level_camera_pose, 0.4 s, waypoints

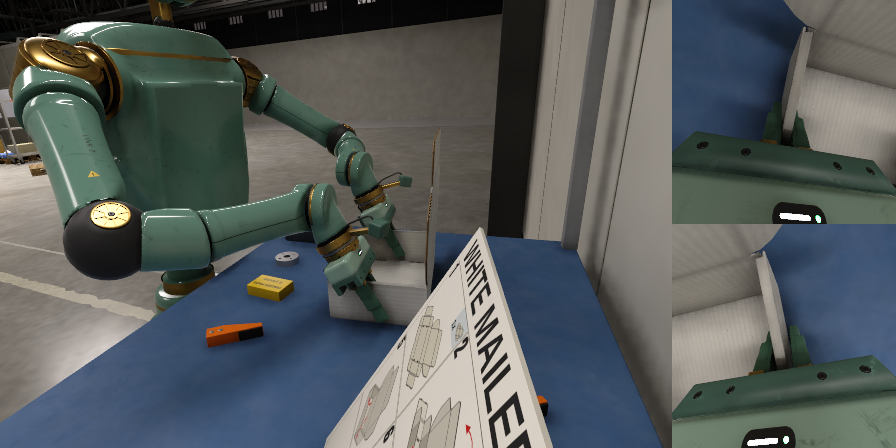R 55 354 562, 49 86 -15, -29 0 -96, 17. L 121 347 799, 44 89 -13, -29 0 -96, 9. Base. Camera 377, -2 33 94, 100 6 0
R514588391549586485471500404017 L530587450544589487471500404009 B500500500

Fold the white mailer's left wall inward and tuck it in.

R514587390551584484471500404030 L531591450546588486471500404007
